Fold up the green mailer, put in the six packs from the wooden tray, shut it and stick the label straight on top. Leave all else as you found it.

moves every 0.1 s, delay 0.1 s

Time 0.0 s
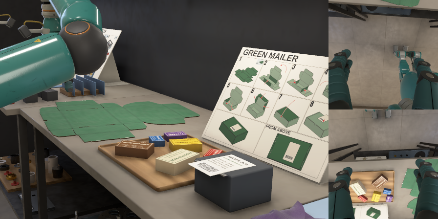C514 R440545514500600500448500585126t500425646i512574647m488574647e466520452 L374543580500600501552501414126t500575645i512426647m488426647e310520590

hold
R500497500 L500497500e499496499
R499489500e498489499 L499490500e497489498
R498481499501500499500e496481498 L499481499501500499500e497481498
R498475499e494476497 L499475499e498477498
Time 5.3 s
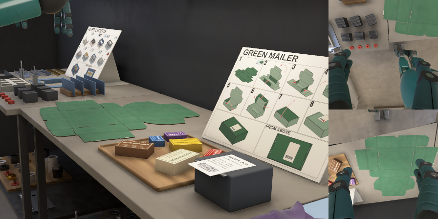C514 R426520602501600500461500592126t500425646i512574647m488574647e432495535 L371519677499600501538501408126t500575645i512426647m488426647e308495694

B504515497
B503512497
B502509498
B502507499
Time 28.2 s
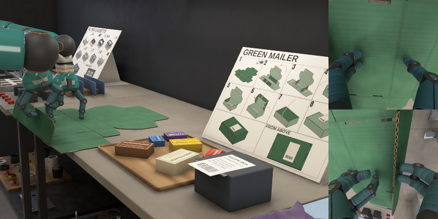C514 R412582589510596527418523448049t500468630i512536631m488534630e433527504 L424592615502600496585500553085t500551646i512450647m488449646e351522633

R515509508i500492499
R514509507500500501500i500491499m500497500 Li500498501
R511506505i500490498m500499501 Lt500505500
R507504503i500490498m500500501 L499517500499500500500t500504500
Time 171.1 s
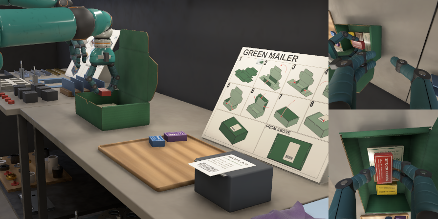C514 R450574639500600500587500549030t500478645i512525646m488524646e444514563 L424553676531586460461550577030t500524646i512477647m488477647e333491686

R502526503t500506498m500494498
R501516501t500503499i500497499m500497499
R501506500500500500500t500499500i500501500m500501500
Rt500498500i500502500m500502500
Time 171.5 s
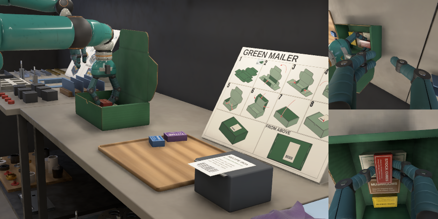C514 R451584640500600500588500548030t500477645i512524646m488524646e442520566 L424553675531586460461550577030t500524646i512477647m488477647e334491686

Rt500497500i500503500m500503500
Rt500496500i500504500m500504500
Rt500496500
Rt500496500
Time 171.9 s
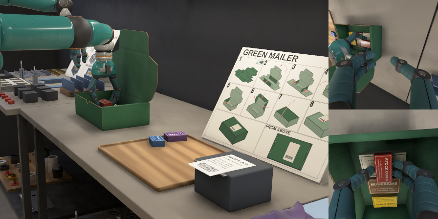C514 R451584640500600500587500548038t500473645i512528647m488528646e441520566 L424553675531586460461550577030t500524646i512477647m488477647e333491686

hold
R501484495
R502462489t500498500i500501500m500501500
R508458477500501500500e522473475
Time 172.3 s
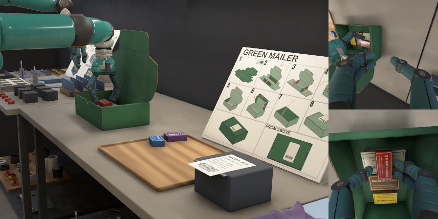C514 R451579639500600500588500548043t500470645i512530647m488529646e443519565 L424553675531586460461550577030t500524646i512477647m488477647e333491686

R514471463500504500500t500498500i500502500m500502500e529479463
R522485450499505500500e533489451
R527493443499505501500t500498501i500502500m500502500e532495444
R528499439500506501500e527498440
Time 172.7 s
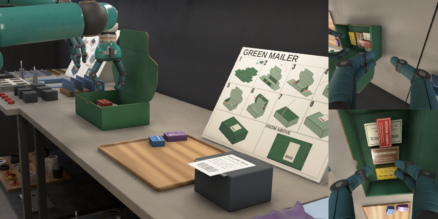C514 R458567621501600500590499544046t500468645i512531647m488531646e454510549 L424553675531586460461550577030t500524646i512477647m488477647e333491686

R528499438500506501500t500498500i500502500m500502500e521498439
R529497438499505501500t500499500i500501500e515496441
R528500439499505501500t500499500i500502500m500502500
R529498440499505500500i500501500
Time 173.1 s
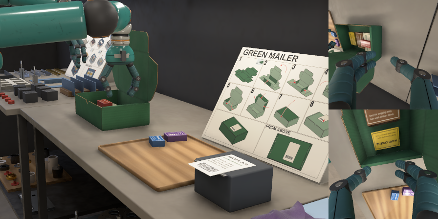C514 R469567597500600501593500537050t500466645i512533647m488533646e464509522 L424553675531586460461550577030t500524646i512477647m488477647e334491686

R529498439499505500500t500499500i500502500
R531499442499505500500i500501500
R534498448500505500500t500498500i500501500m500501500e494495459
R538498455500505500500i500501500e494495470
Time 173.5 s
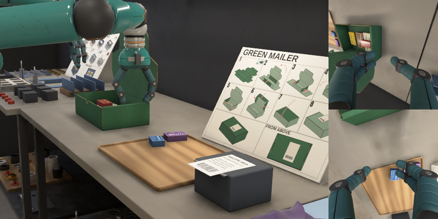C514 R484566568500600500596500528052t500465646i512534646m488534646e464508497 L424553675531586460461550577030t500524646i512477647m488477647e333492686

R542498461499504500500t500499500e495498480
R531500474499503500500e498500491
R513499490500501500500
hold
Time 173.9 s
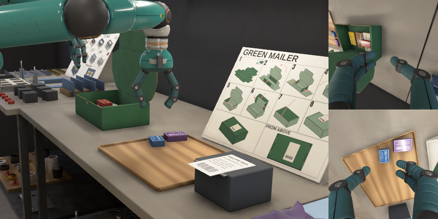C514 R498565553500600500597500523053t500464646i512535646m488534646e462507488 L424553675531586460461550577030t500524646i512477647m488477647e333491686

hold
hold
hold
R500515498t500501500i500499500m500499500
